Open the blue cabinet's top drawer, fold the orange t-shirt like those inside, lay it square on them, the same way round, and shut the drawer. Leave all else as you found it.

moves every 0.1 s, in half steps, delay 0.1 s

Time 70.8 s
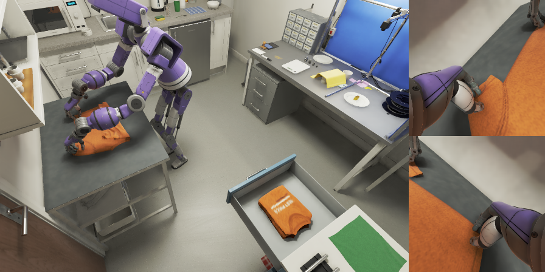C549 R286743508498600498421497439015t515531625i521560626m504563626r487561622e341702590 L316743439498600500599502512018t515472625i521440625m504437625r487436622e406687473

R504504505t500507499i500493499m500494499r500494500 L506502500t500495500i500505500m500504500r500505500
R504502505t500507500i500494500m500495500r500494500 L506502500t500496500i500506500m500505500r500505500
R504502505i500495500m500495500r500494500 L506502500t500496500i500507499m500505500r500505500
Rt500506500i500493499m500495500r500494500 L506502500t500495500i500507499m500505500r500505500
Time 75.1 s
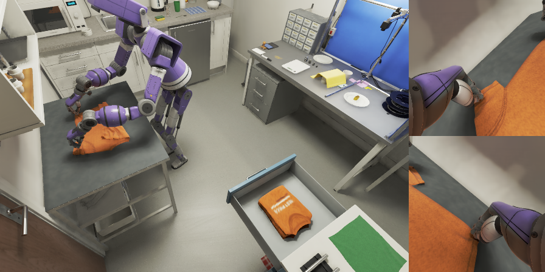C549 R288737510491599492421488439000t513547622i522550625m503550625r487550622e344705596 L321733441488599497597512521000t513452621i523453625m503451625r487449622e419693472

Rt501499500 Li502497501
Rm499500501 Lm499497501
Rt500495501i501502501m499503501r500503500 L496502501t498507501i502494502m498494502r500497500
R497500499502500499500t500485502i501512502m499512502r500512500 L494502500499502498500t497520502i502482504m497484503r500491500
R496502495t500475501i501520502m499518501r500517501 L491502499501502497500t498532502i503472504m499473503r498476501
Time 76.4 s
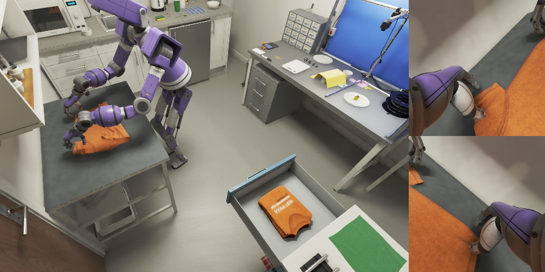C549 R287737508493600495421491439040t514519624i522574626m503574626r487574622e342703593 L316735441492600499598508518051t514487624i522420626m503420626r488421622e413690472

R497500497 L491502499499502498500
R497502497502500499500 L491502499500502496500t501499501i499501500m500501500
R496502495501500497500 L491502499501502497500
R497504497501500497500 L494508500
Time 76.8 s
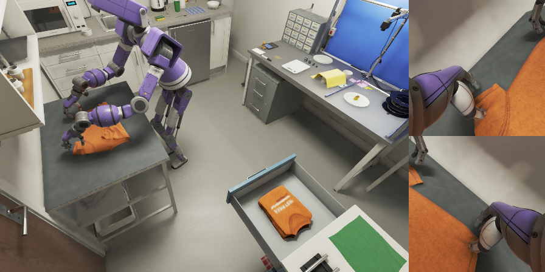C549 R286737508494600496421493439038t514520624i521573626m504573625r487574622e341703591 L315735441494600499598506517050t514486624i522421626m504420625r488421622e410689472

R500510500 L498520501
R500516500 L500526500499500498500
R500520500 L500526500
R500518500 L500524500
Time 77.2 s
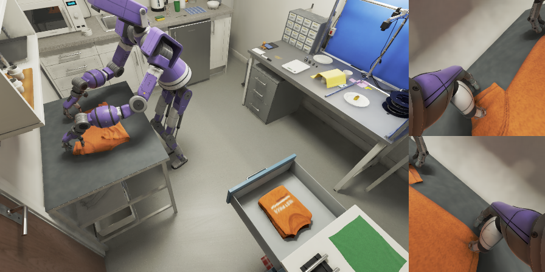C549 R286739507495600496421494439038t514520624i521573626m504573625r487574622e341703590 L314739441495600499599506516049t515485625i521422626m504421626r488421622e408688473

R500518500 L500520500
R500514500 L500514500
R502510499 L500510500
R500508500 L500508500
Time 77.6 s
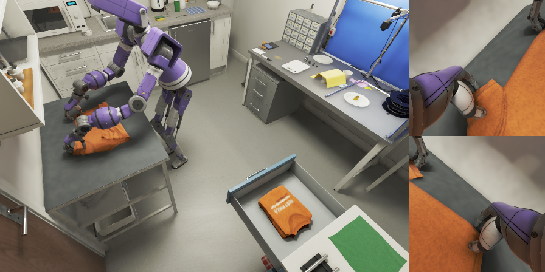C549 R285743507495600496421494439038t514520624i521573626m504573625r487574622e342703590 L314743441495600499599505516049t515485625i521422626m504421626r488421622e407689474

R500508500t501500500
hold
Rt502500500 Lt501500500
Ri500498499r500499500 Li500501500m500501500r500501500
R500506500502500499500t501505500i500494499m500495500r500495500 Lt501495500i500505500m500505500r500505500
Rt501504500i500495500 L502506499501500497500i500505500m500505500
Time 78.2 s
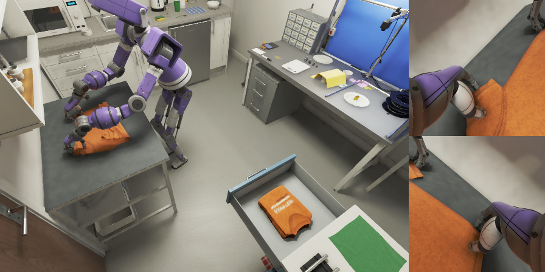C549 R286743507496600496421494439038t514520624i521572625m504573625r487574622e342703590 L314743441495600499599505516048t514485624i521422626m504421626r488421622e407689474

R500506500501500497500t501504500m500495500r500495500 Li500506500m500505500r500505500
R503506501t501505500i500496500m500495500r500495500 L503506501t500495500i500506500m500506500r500506500
R503506503i500495500m500495500r500495500 L504506500i500506500m500505500r500506500
R504506505t501505500i500495500m500495500r500495500 L506506500t501495500i500506500m500506500r500506500
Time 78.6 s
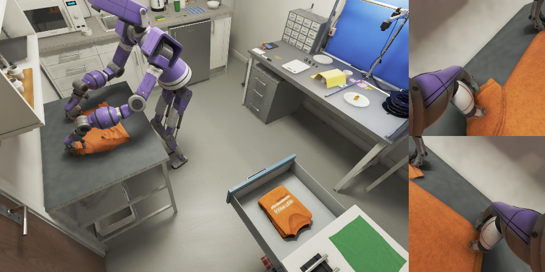C549 R286743507497600497421496439029t514523624i521567625m504567625r487567622e342703590 L314743441496600499599504516039t514483625i521429626m504428626r488428622e407688474

R504506505t501505500i500495500m500495500r500495500 L509506501t501494500i500506500m500506500r500506500
R506506504t501505500i500495500m500495500r500495500 L509506501t501494500i500506500m500506500r500506500
R506506504t501505500i500495500m500495500r500495500 L507506501t501494500i500506500m500506500r500506500
R506506504t501505500i500495500m500495500r500495500 L506506500t500495500i500506500m500506500r500506500
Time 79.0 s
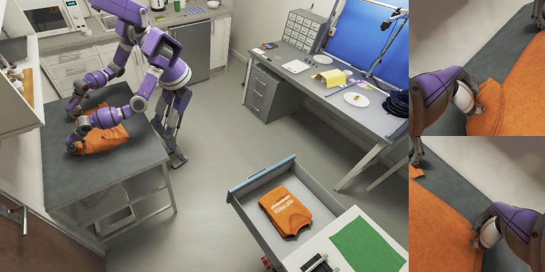C549 R287743508497600497421496439017t514528624i521560625m504560625r487561622e342703591 L316743441496600499599504516026t515477625i521437626m504436626r488436622e409689474

R506506504t501504500i500494500m500495500r500495500 L507506501t501494500i500506500m500506500r500506500
R506506504t501505500i500494500m500495500r500495500 L507506501t500494500i500507500m500506500r500506500
R504504505t501504500i500494500m500495500r500495500 L509506501t501494500i500507500m500506500r500506500
R504504505t501504501i500493499m500495500r500495500 L508506499t501494500i500507499m500506500r500506499
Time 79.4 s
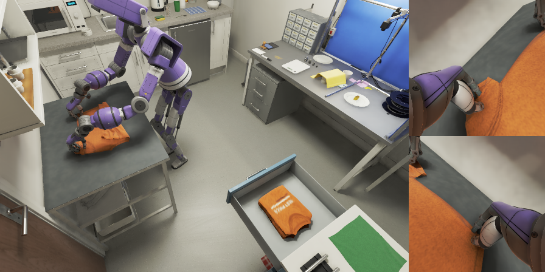C549 R288743509497600497421496439006t514534624i521554626m504555626r487554622e343704592 L317743442496600499599504516013t514472625i521444626m504443626r488443622e410690474

Rt501505500i500493498m500494499r500494500 L506506500t501494500i500508498m500506500r500506499
Rt501506500m500494499 L506506500t500494499m500506499r500505500
R501506502t501507500 L504506500t500493499m500505499r500504500
Rt502512496i498492497m500495497 L504506500t500493499r500503500
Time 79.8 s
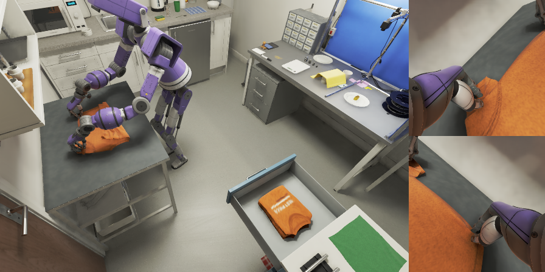C549 R289743509497600497421495439000t514536625i522551626m504552627r487548622e343704593 L318743442496600499599504516001t515466625i522451625m503450626r488450622e412691473

Rt504528488i497483492m501489494 Lt501489497i499507497m501504498
Rt506541478i496475487m502485492 Lt503474490i497516493m502509495
Rt507542476i496474486m502485492 Lt505461480i496524488m502513493
Rt507542476 Lt506459478i495525487m501514492
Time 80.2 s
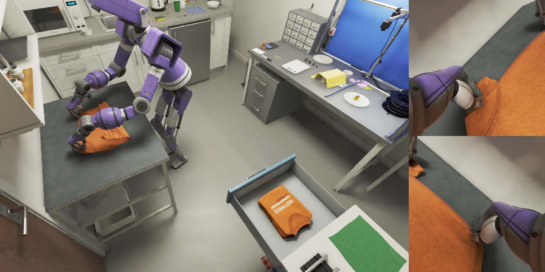C549 R289743509497600497421496439000t514538625i522550626m503550626r487547622e344704593 L319743442496600499599504516000t515465625i522451625m504451626r488453622e412691473

hold
hold
L502504499i496524487m501514492
R501500502 L503496501500500500500t506459478
R501492502501500502500 L504486500499498503500
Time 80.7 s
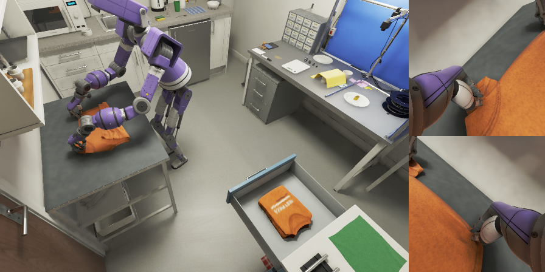C549 R289743509497600497421496439000t514538625i522550626m504551627r487547622e344704593 L319743442496600499599504516000t514464625i522452625m504451626r488453622e412691473

R501484504498500505500 L505476502500496504500
R503480503494500507500e498500516 L506468504499492507500
R503480503494500507500 L511464506497490510500
R504482505495500509500 L515466509498490512500
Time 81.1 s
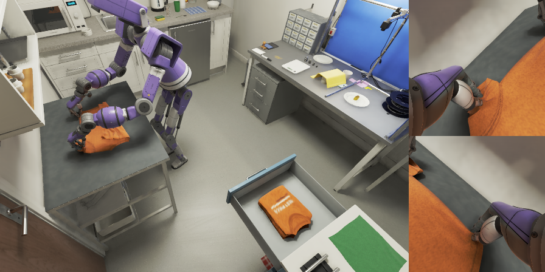C549 R289740510494600495421492439000t514539625i522550626m504551627r487547622e343705595 L320738442493600498598508519000t514464625i521451625m505451626r488453622e416693473

R503488503496500506500 L511478506499492509500
hold
hold
hold
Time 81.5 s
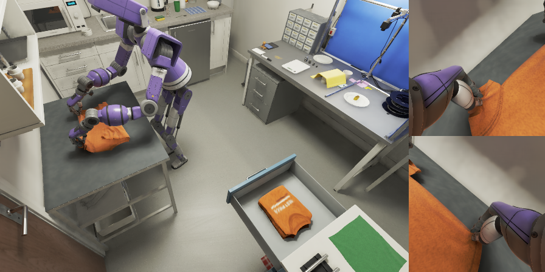C549 R290737510490599492422487439000t514539625i522550626m504551627r487547622e344705597 L322734444487599497596514525000t514463624i521451625m505451626r488453622e421696473

R500500500
hold
hold
hold
R503494503496500506500 L510484509498492505500
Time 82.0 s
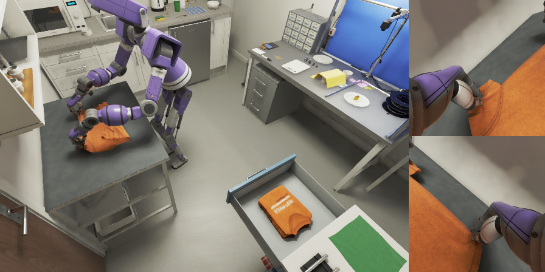C549 R289737510490599492422487439000t514539625i522550626m504551627r487547622e344705597 L321734444487599497596514524000t514463624i521451625m505451626r488453622e421696473

R509488507491500510500 L522468517496484512500
R513486510488500513500 L531466524495482515500
R512488508489500515500 L536468526493480516500
R510492509489500515500 L540474529493478516500
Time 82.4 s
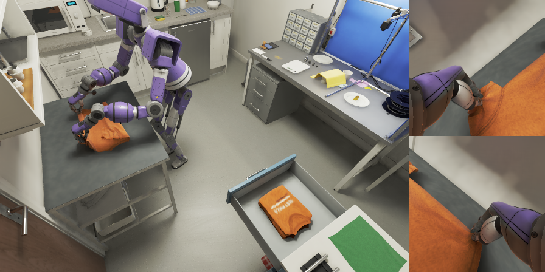C549 R291735511482597486423477440000t514539625i522550626m504551627r487547622e347707601 L326727448479597492591523534000t514463624i521451625m505451626r488453622e428700476

R511494511489500515500 L541482533493478516500e551534542
R513498512489500515500 L543488537492476516500e551534553
R515500511488500513500 L543494537490476517500
R515502509488500513500 L545504536489476515500
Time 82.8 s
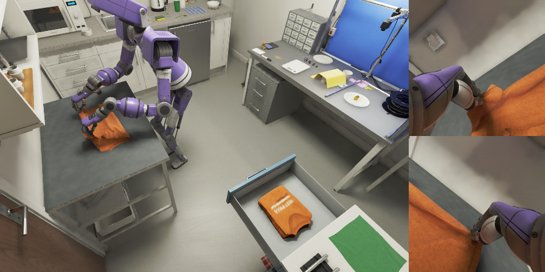C549 R293733513471593478426464443000t514539625i522550626m504551627r487547622e353709607 L335723454469593481580536548000t514463624i521451625m505451626r488453622e439707485

R515506511489500515500 L545514538491476515500
R515506511489500515500 L542520535489476515500
R515508511489500515500 L539526532488476513500e538518588
R515512509490500513500m501485491 L536532531487478512500e536510574
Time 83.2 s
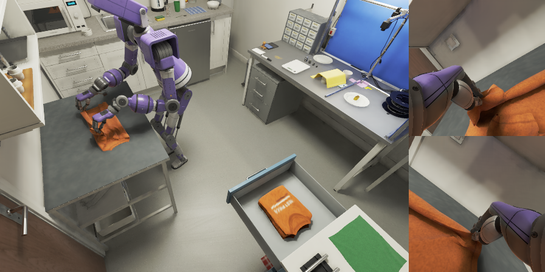C549 R296734515461587470431451447000t514539625i522551626m504551627r487547622e360712611 L344726461463587468565549558000t513463624i521452625m505451626r488453622e449714504

R512514508490500513500 L531534529487480510500e530504563
R510514509490502513500 L527538524489480509500e521502558
R510514509490500513500 L523534521489480509500e513500549
R507512506492500512500 L517530515489482509500e507500538
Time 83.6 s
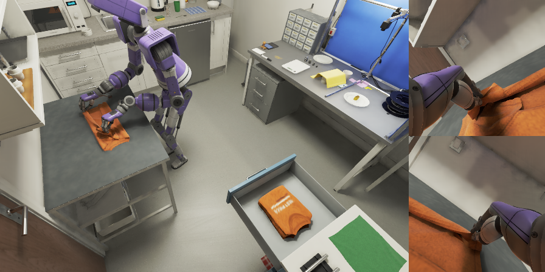C549 R298737517453581464436441451000t514539624i522551626m504551627r487547622e370714614 L351733467462581455552559562000t513462624i522452625m505451627r488453622e455715518

R505512502493500509500 L509524511490486506500e500500528
R503508501 L504514505
L503504501498498501500
Rt507540477 L500500500
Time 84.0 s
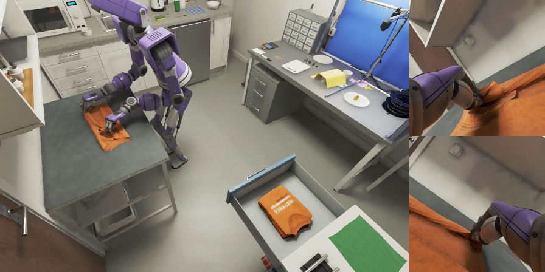C549 R299738518449576460440436453000t514539624i522551626m504551627r487547622e377715612 L353736468463577447544564562000t513462624i521452625m505451627r488453622e456715524

hold
hold
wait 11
R501500502506500493500t506537480i496477488m501487492r500502500 L503502501507500495500t507464481i497521489m501512492r500498500e500500485
R503500501511500485500t504518491i498493496m500500497r500509501 L503502501515500490500t504483492i499501499m499498497r499488502e501500465
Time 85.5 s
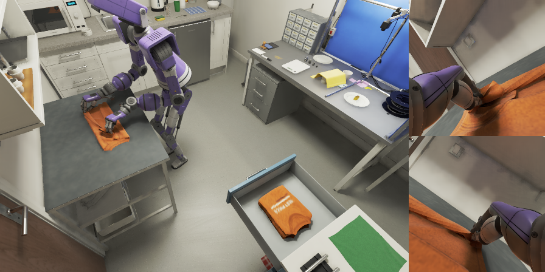C549 R299738518449577460439436453000t514539624i522550626m504551627r487547622e377715612 L353736468463576447544564562000t513462624i521452625m505451627r488453622e456715524

R501498502516500481500t502493499i499513500m499513500r499519501 L501502504522500485500t503508500i500481502m500484500r499478501e497500454
R503500503519500477500t501481500i499520500m498516499r500519500 L501502504526500483500t502521500i500475500m501476500r499479500e489500452
R503500503520500475500t502477501i499520499m500520499r501518500 L504502505527500481500t502525502i499476499m502478500r501483499
R506502504521500472500t500485501m500512499r501510499 L505502507529500480500t500516501i500487499m501488499r501490499
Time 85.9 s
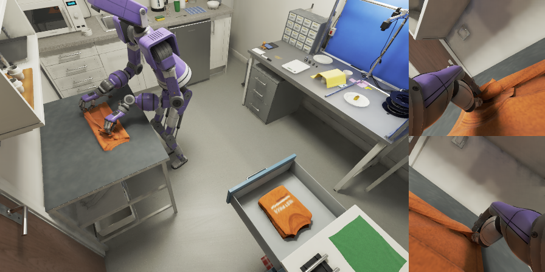C549 R300739518460586469432450447012t515534623i521561626m504562626r487564622e367713615 L354737469471587459550550571016t515468624i521436626m503436626r487434623e455715516

R506500504521500472500t500495500i500505500e446484489 L503502507529500480500t500505500e471500477
R504500505521500472500m500501500 L502502506529500480500i500501500e471498464
R503500503521500472500t500501500 L504502505529500480500t500499500i500501500
R505502502521500472500i500499500 L504502505529500480500e466496464
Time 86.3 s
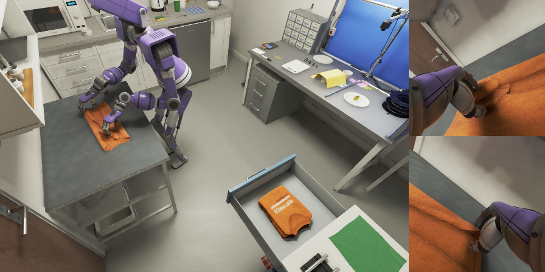C549 R302739520479596484424473441039t515520624i521574625m504574625r487573622e356710613 L355738472484596478555527579044t515483624i521424625m504424625r488424622e450715510

R505500502521500472500 L504500505527500481500
R504500505519500473500 L503500503527500481500
R503500503516500476500 L501502504525500481500
R503500503516500481500 L501502504520500485500
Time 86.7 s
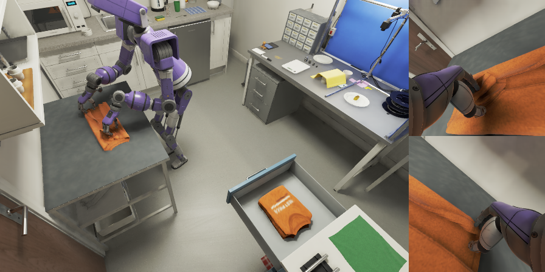C549 R304740521499600499421498439038t515520624i521573625m504574625r487574621e349708606 L357739473499600499558502582043t515482624i521424625m504424625r488424622e443715504

R503498503513500484500 L501500502515500490500e479494480
R503500503508500488500 L501500502511500491500
R502500499504500494500
hold
